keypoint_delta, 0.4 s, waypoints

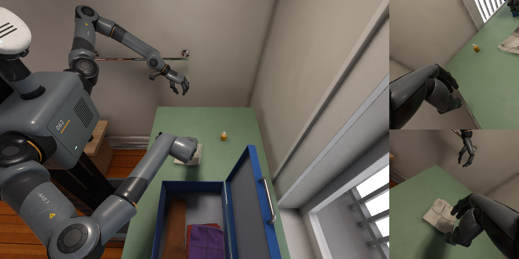R -50 710 465, 0 100 1, 13 -1 99, 45, tips 17 16 124, 26 77 125, 6 78 124, -15 78 121. L -95 683 873, 13 99 3, -97 12 21, 22, tips 17 -27 123, 25 -66 125, 6 -66 125, -14 -66 121. Base. Camera 825, -2 76 65, 100 2 0

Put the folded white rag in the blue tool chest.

R497566523499500496502500505t500500500i500500500m500500500r500500500 L500500500496501501504500499t500500500i500500500m500500500r500500500 B500500500
